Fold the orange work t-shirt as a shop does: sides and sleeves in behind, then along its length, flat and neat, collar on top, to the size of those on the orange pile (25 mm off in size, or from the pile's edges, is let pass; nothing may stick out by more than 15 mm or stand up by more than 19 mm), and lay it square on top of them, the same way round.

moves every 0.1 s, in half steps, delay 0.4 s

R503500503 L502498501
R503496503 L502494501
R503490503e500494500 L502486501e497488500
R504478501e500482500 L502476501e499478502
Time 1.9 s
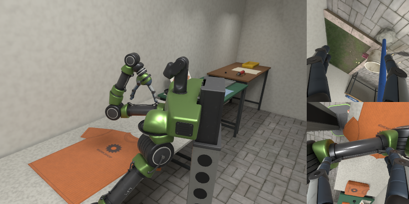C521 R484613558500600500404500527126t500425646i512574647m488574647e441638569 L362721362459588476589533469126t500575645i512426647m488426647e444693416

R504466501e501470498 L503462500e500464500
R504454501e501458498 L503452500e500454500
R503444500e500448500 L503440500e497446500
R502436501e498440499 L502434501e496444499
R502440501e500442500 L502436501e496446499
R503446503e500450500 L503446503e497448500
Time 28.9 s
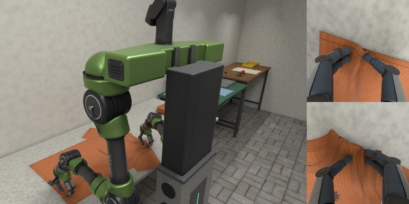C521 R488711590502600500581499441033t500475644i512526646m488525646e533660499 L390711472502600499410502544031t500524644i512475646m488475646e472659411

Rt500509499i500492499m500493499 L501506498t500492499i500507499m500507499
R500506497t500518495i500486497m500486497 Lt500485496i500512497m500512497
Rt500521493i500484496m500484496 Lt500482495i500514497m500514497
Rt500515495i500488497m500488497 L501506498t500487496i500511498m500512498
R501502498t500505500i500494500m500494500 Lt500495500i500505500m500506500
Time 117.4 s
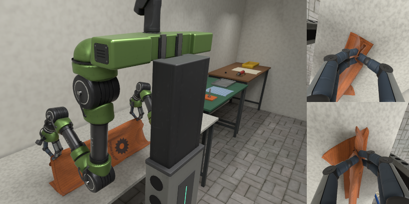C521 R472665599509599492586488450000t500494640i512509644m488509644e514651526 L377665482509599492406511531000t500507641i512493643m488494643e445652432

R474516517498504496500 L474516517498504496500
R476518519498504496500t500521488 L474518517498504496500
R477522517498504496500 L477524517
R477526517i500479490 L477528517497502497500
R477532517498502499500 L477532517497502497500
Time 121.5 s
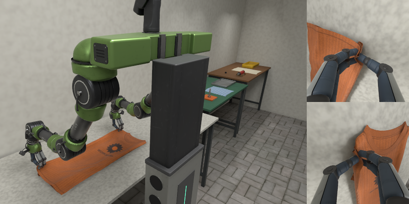C521 R436703627527594479574466442000t500495640i512509645m488509644e486632560 L341703510527594479415533541000t500507641i512493643m488494643e409637461

R509452492502498504500 L509452492
R509448492502498504500 L509448492502496504500
R509448492 L508448494
R508448494502498501500 L507450492
R501452498500498500500 L501452498
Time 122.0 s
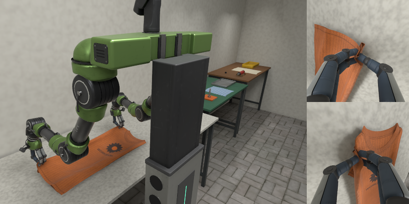C521 R437696626525595481575469442000t500495640i512509645m488509644e488635557 L343696509524595480414531540000t500507641i512493643m488494643e413639458

R495458503 L495458503
R485470511 L484470513
R477482517 L478484516
R476496519498500499500 L474498517498500499500
R477506517497500497500 L477506517
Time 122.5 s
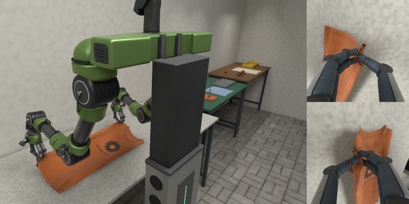C521 R438685625523596482577471443000t500495640i512509645m488509644e490637555 L344685508523596482412529539000t500507641i512493643m488494643e414640457

R485508511 L485506511498498499500
hold
hold
hold
hold
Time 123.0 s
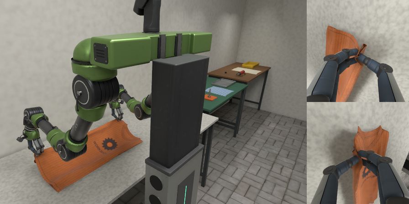C521 R434683629524595481576469443000t500495640i512509645m488509644e485631560 L340683511524595481413530539000t500507641i512493643m488494643e409636462

hold
L500500497
hold
hold
hold
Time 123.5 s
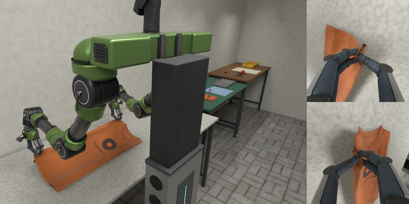C521 R433683629525595481576469443000t500495640i512509645m488509644e485631560 L339683512524595481412530538000t500507641i512493643m488494643e408636462

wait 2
L501498498
L501500498
R501506498 L501506498500502500500
R501514498 L500516497501502498500
R501524498 L500524497500502497500
R501528498 L500530497500502497500
R501532498500502500500 L501532498
R501534498 L501536498
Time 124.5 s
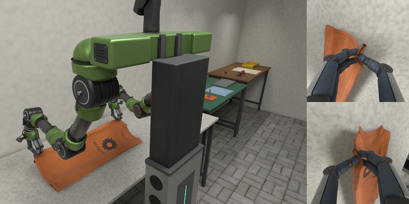C521 R433684629525595481576469443000t500495640i512509645m488509644e485631560 L339684512524595481413530538000t500507641i512493643m488494643e408636462

R501536498498502499500 L501538498498502499500
R498538499500502497500 L500540500500502497500
R497540500500502497500 L497540500500504497500
R495542503500502497500 L495542503
R493540505 L493540505
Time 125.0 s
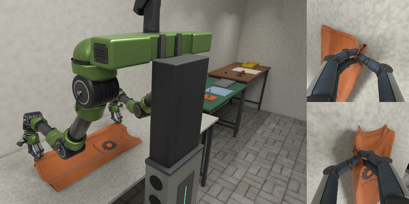C521 R433690629525595480576468443000t500495640i512509645m488509644e485631560 L339691512525595480413531539000t500507641i512493643m488494643e408636462

R489538506 L492538506500502500500
R487534509 L487534509
R484532513502502501500 L482532511
R480526514503502503500 L478528516502500501500
R478524516 L477524517503500503500
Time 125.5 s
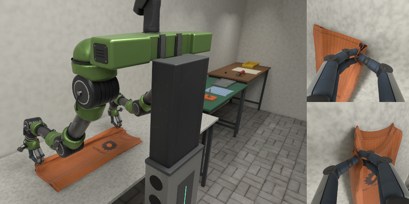C521 R432699630527594479574466442000t500495640i512509645m488509644e483629563 L338700513527594479415533541000t500507641i512493643m488494643e406634463

R477520517503500505500 L477518517505500504500
R478514516505500507500 L480516514505500507500
R483510514506500508500 L481510516506500508500
R485506511506500508500 L484508513506500508500
R489502506 L489504509
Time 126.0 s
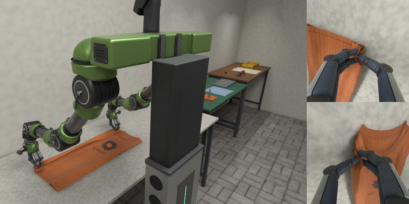C521 R428706633526595480574467441000t500495640i512509645m488509644e478621568 L334706516526594479415533541000t500507641i512493643m488494643e401629467

R496498502503500503500
hold
hold
hold
hold
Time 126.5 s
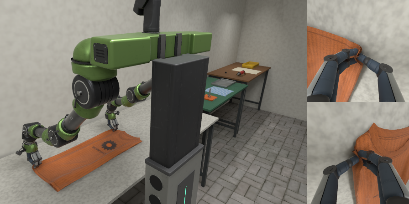C521 R423709637521596483576473441000t500495640i512509645m488509644e473612574 L330709519522596483414527542000t500507641i512493643m488494643e398626469

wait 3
Rt500516492i500483492m500485493 L500496497502500501500t500482490i500514494m500513494
R504494495t500502499i500495497m500496498 Lt500496498i500502499m500501499
R504492495502500501500t500489505i500506501m500507502 Lt500509504i500492503m500491503
Rt500484505i500510501m500511502 L503494497502500501500t500514504i500487503m500487503
Rt500485505i500510502 L503494497500500503500t500514504m500488503
R502494494502500501500t500490502i500508501m500508501 L503494497502500504500t500510501i500491501m500491501
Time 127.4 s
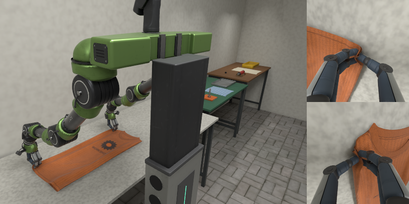C521 R423709637521596483576473440000t500495640i512509645m488509644e473611574 L330709519522596483414527542000t500507641i512493644m488494643e398626469

R501492496t500496500 L501494498t500504500i500496500m500496500
R502492494503500503500t500497499i500504500m500504500 Lt500503500i500496500m500496500
Ri500503500m500503500 L501496498502500501500t500503500i500496500m500496500
R504496495t500497500i500503500m500503500 L501496498t500503500
R503492497t500496500i500504500m500504500 L501494498502498501500t500504500i500497500m500496500
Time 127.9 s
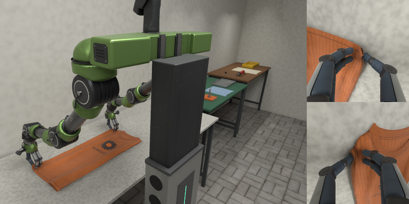C521 R423708637521597484576474440024t500478646i512519647m488519647e474614573 L329708519520597484413525543024t500521646i512480647m488481647e399627469

R503486497499496502500t500496500i500504500m500504500 L501486498t500504500i500497500m500496500
R503476497499492504500t500496500i500504500m500504500 L503476497500496503500t500504500i500496500
R504460495502494507500t500496500i500504500m500504500 L505462497503496505500t500504500i500496500m500496500
R508448494506496511500t500496500i500504500m500504500 L508448494506498511500t500503500i500496500
R512434489511498512500t500496500i500504500m500505500 L509434492509500513500t500504500i500496500m500495500
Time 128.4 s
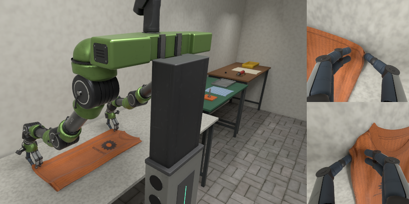C521 R423708637520597485576475440033t500474645i512524647m488524647e476617571 L329708519519597485413524543033t500526646i512475647m488475647e400628468

R512422489512500513500t500497500i500504500 L511424491511500515500i500496500
R510416488509500513500t500496500i500505500m500505500 L511418491511500512500t500505500i500495500m500495500
R509422489509500513500m500503500 L511422491511500512500
R507446492 L507446492
R504472495 L504472495t500501500
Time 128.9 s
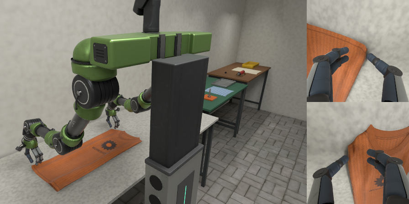C521 R424700637515598488579481442045t500468645i512530647m488530647e482627565 L330700519514598488411518542045t500531646i512470647m488470647e405633464

hold
hold
hold
hold
B500501497
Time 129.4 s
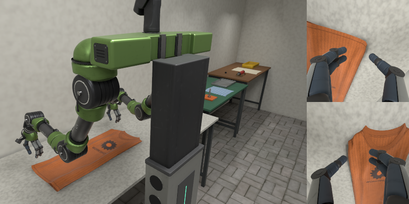C521 R425686635507600495580491441053t500465645i512535647m488534647e487634558 L331686518507600495410508542054t500536646i512465647m488465647e411638460

B499503489
B499505476
B499508464
B498512452
R501498498 B498514443
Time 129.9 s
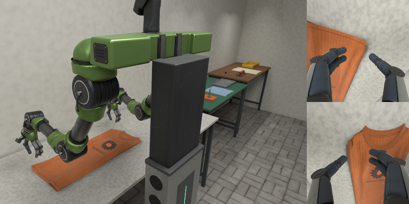C521 R425686636507600494580491441053t500464645i512535647m488534647e487633558 L331686518507600494410509543054t500536646i512465647m488465647e411638460

B498516434
B498517429
B497518424
B497518422
B497519422
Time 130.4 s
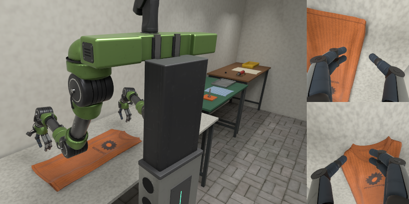C521 R449686640506600493571491430053t500464645i512535647m488534647e499633555 L339686538506600493417509555054t500536646i512465647m488465647e409638468

B498518425
B498517429
B498515435
B498513444
B498511454
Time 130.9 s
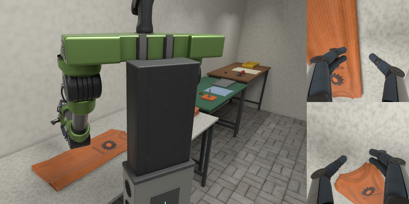C521 R500686639504600492546491412053t500464645i512535647m488534647e524633541 L364686574504600492438509578054t500536646i512465647m488465647e411638489

B499508465
B499505477
B500502490
hold
hold
